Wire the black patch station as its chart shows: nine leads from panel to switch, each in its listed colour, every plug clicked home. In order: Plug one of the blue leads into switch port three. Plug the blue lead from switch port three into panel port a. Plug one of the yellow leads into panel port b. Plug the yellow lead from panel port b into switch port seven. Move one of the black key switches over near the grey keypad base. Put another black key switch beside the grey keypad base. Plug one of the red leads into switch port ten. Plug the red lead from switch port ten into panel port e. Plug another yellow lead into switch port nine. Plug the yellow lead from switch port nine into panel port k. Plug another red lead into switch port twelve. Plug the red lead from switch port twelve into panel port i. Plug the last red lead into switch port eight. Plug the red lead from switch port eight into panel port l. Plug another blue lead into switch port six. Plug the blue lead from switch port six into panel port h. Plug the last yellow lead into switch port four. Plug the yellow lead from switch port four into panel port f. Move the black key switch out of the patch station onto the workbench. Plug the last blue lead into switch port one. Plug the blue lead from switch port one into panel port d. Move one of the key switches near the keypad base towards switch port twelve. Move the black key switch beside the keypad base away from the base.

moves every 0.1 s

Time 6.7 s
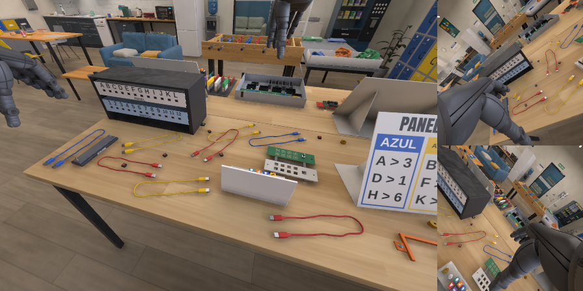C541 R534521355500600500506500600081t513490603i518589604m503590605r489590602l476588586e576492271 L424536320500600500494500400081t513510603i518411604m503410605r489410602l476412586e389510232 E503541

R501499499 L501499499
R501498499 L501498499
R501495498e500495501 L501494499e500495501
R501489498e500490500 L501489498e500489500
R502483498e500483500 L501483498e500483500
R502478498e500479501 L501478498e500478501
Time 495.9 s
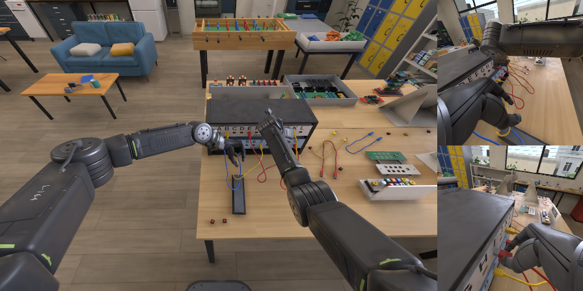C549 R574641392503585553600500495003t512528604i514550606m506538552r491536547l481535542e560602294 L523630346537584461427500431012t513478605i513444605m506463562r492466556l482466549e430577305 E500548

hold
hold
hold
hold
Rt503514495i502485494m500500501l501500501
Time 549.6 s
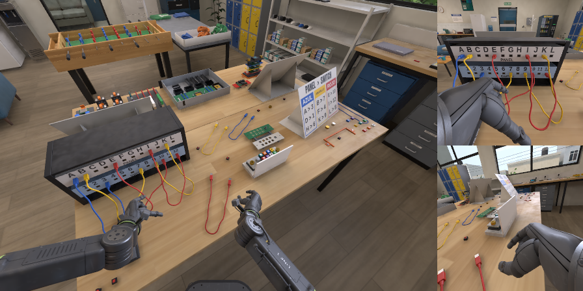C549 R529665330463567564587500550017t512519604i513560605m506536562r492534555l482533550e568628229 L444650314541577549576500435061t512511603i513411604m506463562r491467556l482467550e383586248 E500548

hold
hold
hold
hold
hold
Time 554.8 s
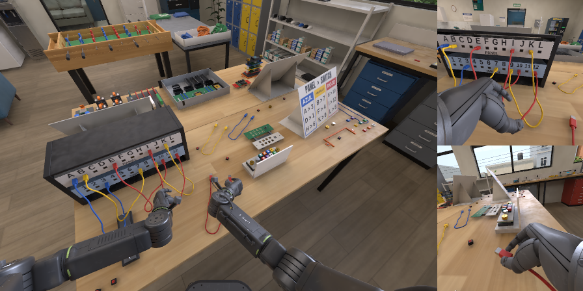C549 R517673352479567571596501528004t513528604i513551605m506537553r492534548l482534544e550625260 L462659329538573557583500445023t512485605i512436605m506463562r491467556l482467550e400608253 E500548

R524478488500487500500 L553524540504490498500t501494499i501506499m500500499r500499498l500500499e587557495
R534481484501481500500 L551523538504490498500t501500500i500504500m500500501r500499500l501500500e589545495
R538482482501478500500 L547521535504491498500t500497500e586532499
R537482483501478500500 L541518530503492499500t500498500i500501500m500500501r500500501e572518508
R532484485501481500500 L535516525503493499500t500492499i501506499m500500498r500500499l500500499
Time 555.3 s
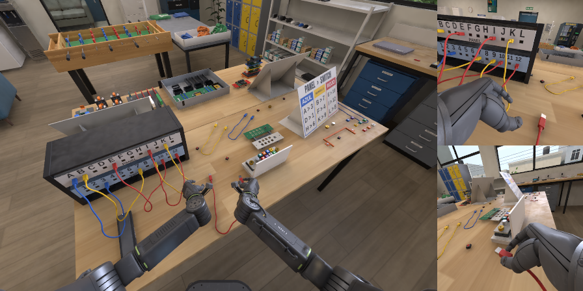C549 R530665346460567563585500553004t513528604i513551605m506537552r492535547l482535543e573626250 L482668346531569565590500457018t513482604i513440605m506463563r491466556l483467550e435626253 E500548

R525486488501484500500 L529513522502494499500t500499500i500501500m499500500r500501500l499500500
R519489490500487500500 L524511519502496499500t500496499i500504499m500500499r500500499
R512493493500492500500 L515507512t500502501i500497501m500500501r500500501l500500501
L507503505501499500500
Li500497501
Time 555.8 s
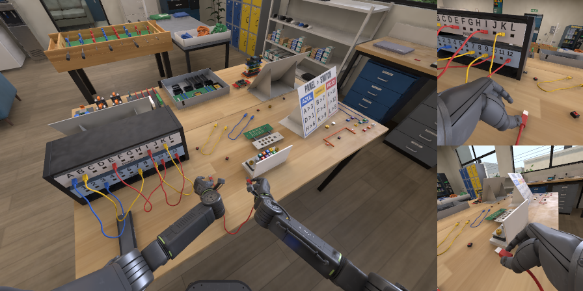C549 R536661342451567556576501565004t513528604i513551605m506537552r492535547l482535543e589621246 L490672352528567569592500461017t513481605i513440605m505463562r492466556l482467550e449626259 E500548

Lt500501500
hold
hold
hold
R499500500 L499499499
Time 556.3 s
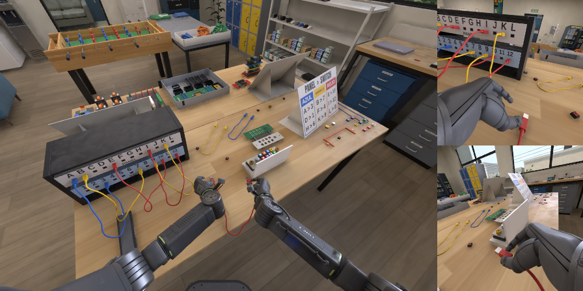C549 R537661343451567557576500565004t513528604i513551605m506537552r492535547l482535543e589621246 L490672352528567569592500461017t513481605i513440606m505463562r492466556l482467550e450626259 E500548

L498499498
hold
hold
hold
hold
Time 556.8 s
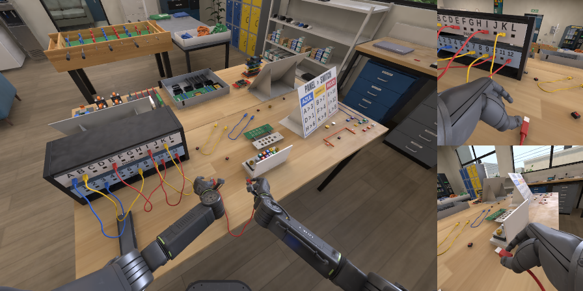C549 R537661343451567557576500565004t513528604i513551605m506537552r492535547l482535543e589621247 L490672352528567569592500461017t513481605i513440606m505463562r492466556l482467550e450626259 E500548

hold
hold
Le493496510
Le486492519
Le482488527
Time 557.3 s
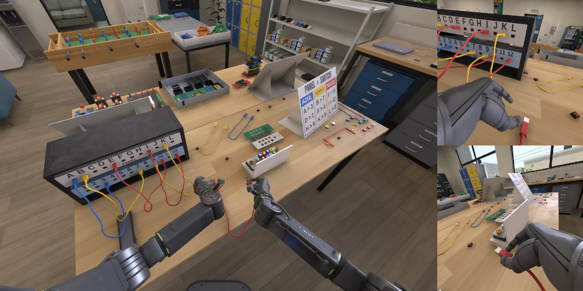C549 R536662343451567557576500565004t513528604i513551605m506537552r492535547l482535543e589621247 L490672352528567569592501461017t513481605i513440606m505463562r492466556l482467550e447625262 E500548

L499500500e482486529
L501502500499498500500e491487528
L507507502499493500500e514491521
L514513505500488500500e538493515
L519519506500485500500e557491513
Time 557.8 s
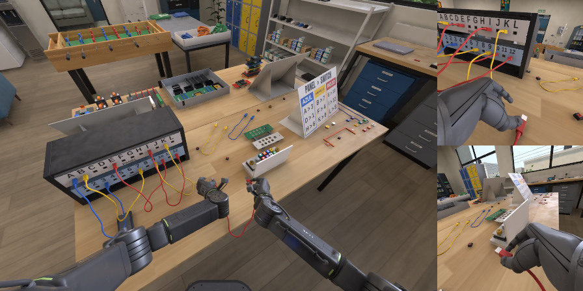C549 R537662343452567557576500565004t513528604i513551605m506537552r492535547l482535543e589621246 L493675354522567571595500470017t513481605i513440606m505463562r492466556l482467550e449620272 E500548

L519521506500485500500e561487514
L513520504500490500500e549486512
L506515502500495500500e532488509
hold
R498499499
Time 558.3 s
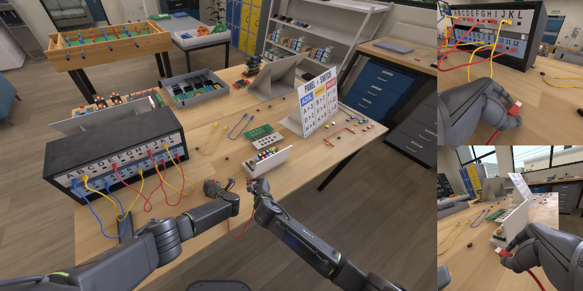C549 R536662343451567557576500565004t513528604i513551605m506537552r492535547l482535543e588621246 L496682355514567573598501481017t513481605i513440606m505463562r492466556l482467550e467616276 E500548

L498500499
Lt500495500i500504500
Lt500494500i500505500
Lt500494500i500506500
Lt500495500i500506500
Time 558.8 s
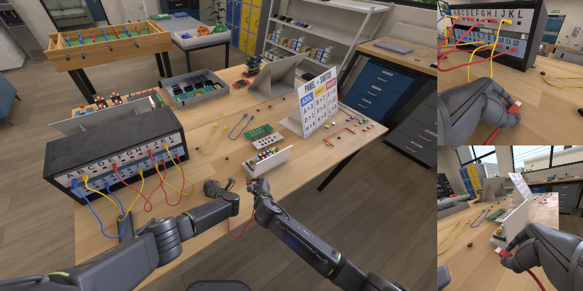C549 R536662343451567557576500565004t513528604i513551605m506537552r492535547l482535543e588621246 L496683355514567573598501481009t513476605i513445606m505463562r492466556l482467550e467615276 E500548

Lt500495500i500506500
Lt499495500i500506500
Lt500496499i500504499r500500499
Lt500492497i501508497m500500498r500500498l500500498
Lt501488495i502512495m500500497r500500497l501500498
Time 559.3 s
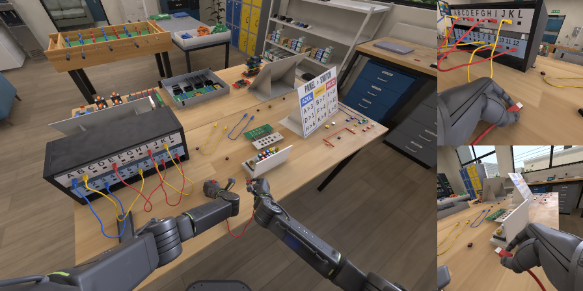C549 R536662343451567557576500565004t513528604i513551605m506537552r492535547l482535543e588621246 L496683355514567573598501481004t512473604i513449605m505463561r492466555l482467549e467615276 E500548

hold
Lt502488496i502512496m500500497r500500498l501500498
Lr500500498
Lm500500497r500500498l500500498
hold
Lm500500497r500500498l500500498
hold
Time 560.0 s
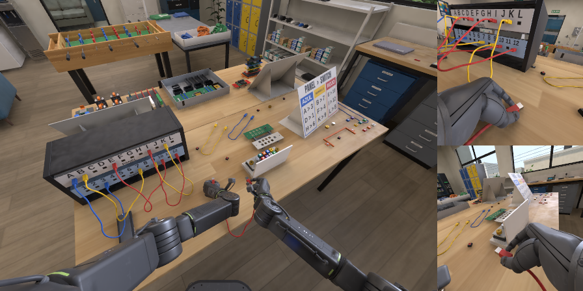C549 R536662343451567557576500565004t513528604i513551605m506537552r492535547l482535543e588621246 L496683355514567573598501481004t512472604i513449605m506463555r492466550l482467545e467615276 E500548

hold
R505499499 Lt501492498i501508498m500500499r500500499
R512499499 L499498499t500498500i500502500m500500501r500500501
R518499499 L499494498t500501500i500499500r500500501l500500501
R520499499 L499489497t500501500
R519499499 L499483493t500502499i500498499
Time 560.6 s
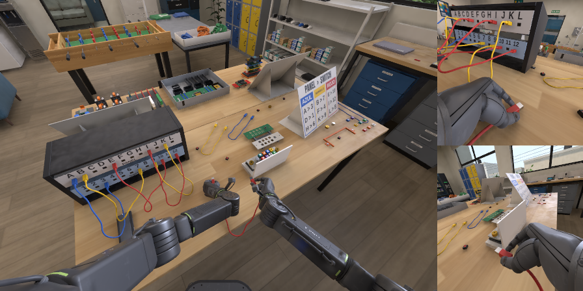C549 R542662343451567556576500565004t513528604i513551605m506537552r492535547l482535543e592619245 L496681355514567573598501481006t512474604i513448606m506463556r492467551l482467546e465616276 E500548

R516499499 L498479490t500502500i500498500
R510499499 L495481487500504500500t500507500i500492500m500500502r500500501l500500501e474512487
L493486486500507500500i500494500m500501503r500500502e471514481
L491491486500510500500m500501503l500500502e471513479
L491492486501510500500m500500504r500500502l500500502e472511481
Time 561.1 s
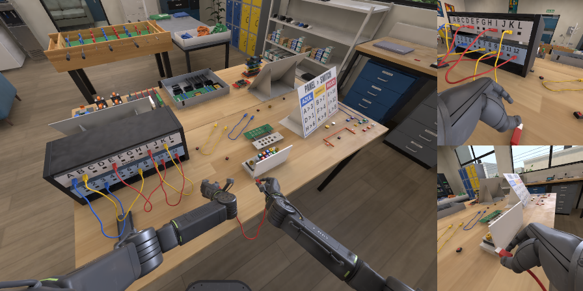C549 R546662343451567556576500565004t513528604i513551605m506537552r492535547l482535543e595618244 L495674350518568571597500475016t512481604i513441605m506464559r492467552l482467547e454621270 E500548

L493493488501510500500r500500502l500500502e476508484
R499500499 L494494490501508500500e481506487
L496496493m500500501r500500502l501500501
Ll501500501
hold
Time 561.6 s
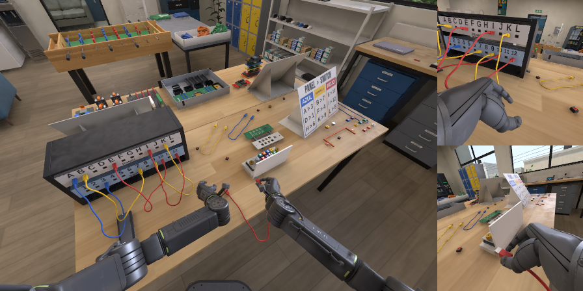C549 R546662343451567557576500565004t513528604i513551605m506537552r492535547l482535543e595618244 L493672347526567570594501465017t512482604i513440605m506464562r492467555l482467549e446623265 E500548

hold
hold
L500498499500506500500e494501495
L500496500500512500500e487502491
Rt503511497r499501500 L499494500500518500500e478502490
L499493501500522499500e474501489
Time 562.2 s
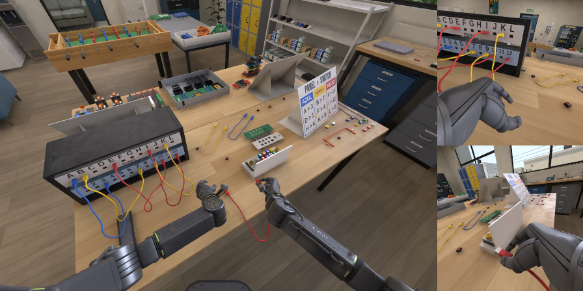C549 R546662343451567557576500565004t513528604i513551605m506537552r492535547l482535543e595618244 L493671347533567566589501454017t512482604i513440605m506464562r492467555l482467550e442624263 E500548

L498492502500527499500
L499491503500530500500
L500490503500533500500
L501489503500534500500
L500489502500535499500e457472524
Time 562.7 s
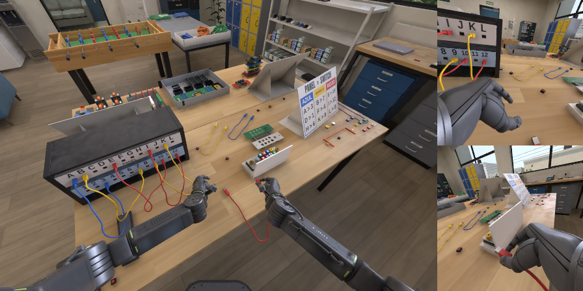C549 R546662343451567557576500565004t514528604i513551605m506537552r491536547l482535543e595618244 L495668348559568545560500420017t512482604i513440605m506464562r492467555l482467550e426620264 E500548

L502488503501536499500e459459540
L502489504500536499500e464445555
L500491504499535501500e474440558
L499492504498534502500e486444551
L500493504499534504500e498452543
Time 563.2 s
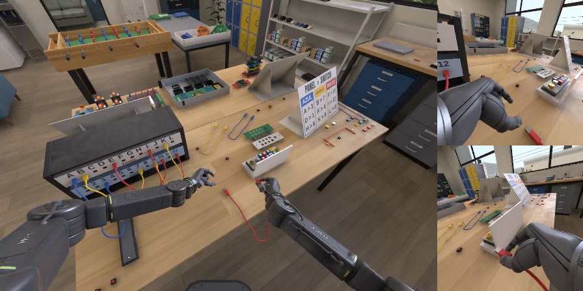C549 R547662343452567557576500565004t514528604i513551605m506537552r491536547l482535543e595618244 L497663348573567509512501401017t512482604i513440605m506464562r492467555l482467550e413600283 E500548

Rt500511496 L503493504499535505500
L505495503500535507500
L508497503502534510500e521481525
L511500502504532512500e525490519
L513505501506530515500e529495517
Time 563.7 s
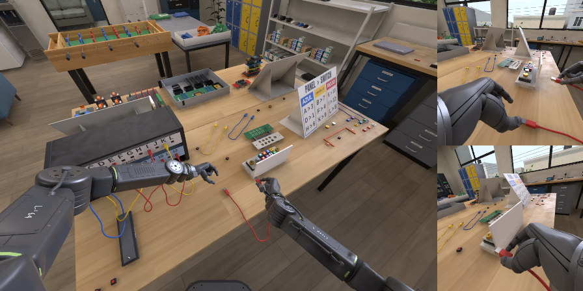C549 R547662343452567557576500565004t513528604i513551605m506537552r491536547l482535543e595618244 L500662348561575475461501408017t512482604i513440605m506464562r492467555l482467550e419588296 E500548

L515507500509528517500e532494517
L516510498511526518500
L517510497513523517500
L516511496513519515500
L514509497513516513500
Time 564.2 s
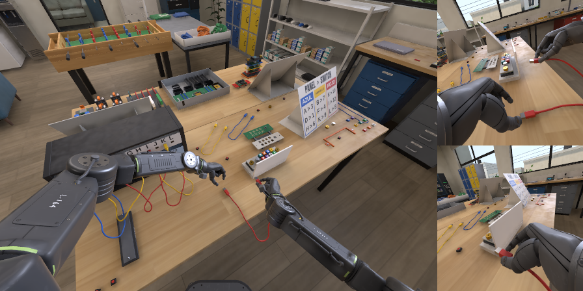C549 R546662342452567557576500565003t513528604i513551605m506537552r491536547l482535543e595618244 L505667348529591471429500429017t512482604i513440605m506464562r492467555l482467550e432585302 E500548

L511508497511514510500
L508506498509511508500
L505503498506507504500
L502501498503503502500
hold
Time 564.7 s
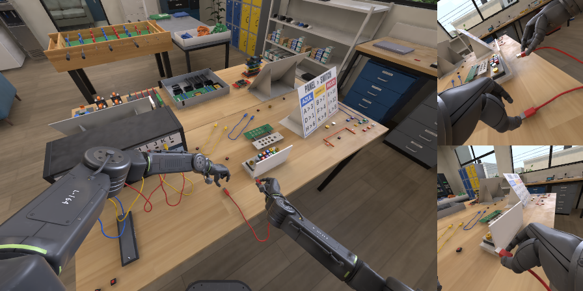C549 R546662343451567557576500565003t513528604i513551605m506537552r491536547l482535543e595618244 L508670347515597479420500441017t512482604i513440605m506464562r492467555l482467550e438584304 E500548

hold
hold
L502508496500501500500
L504518494
L506525492500502500500
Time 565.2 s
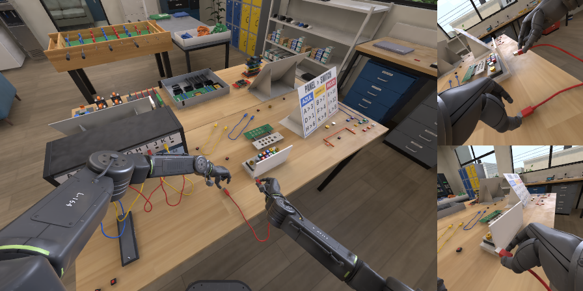C549 R546662343452567557576500565003t513528604i513551605m506537552r491536547l482535543e595618244 L509674346515597479419499442017t512482604i513440605m506464562r492467555l482467550e439586303 E500548

L506527492
L504523493
Rt502511497 L502518495
L501510497
L500504498
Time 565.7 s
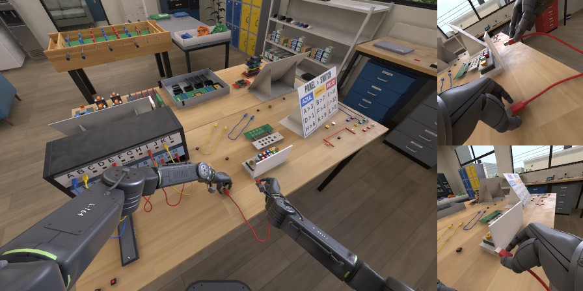C549 R546662343451567557576500565004t513528604i513551605m506537552r491536547l482535543e595618244 L511683345515597479418500442017t512482604i513440605m506464562r492467555l482467550e445595299 E500548

hold
Lt501498500i500502500
Lt501496500i500504500
Li500504500
Lt500496500i500504500
Lt500497500i500504500
